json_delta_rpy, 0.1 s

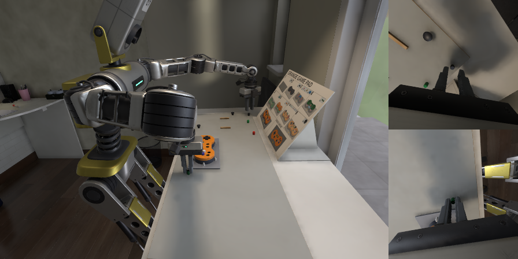R 277 -117 29, 0 0 -100, -100 1 0, 11. L 575 421 53, 0 0 -100, 87 49 0, 24. Base. Camera 375 -712 470, -10 90 -43, 99 8 -7

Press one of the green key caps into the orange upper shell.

{"right": {"position": {"x": 0.0, "y": 0.0, "z": 0.5}, "grip": 0.00}}
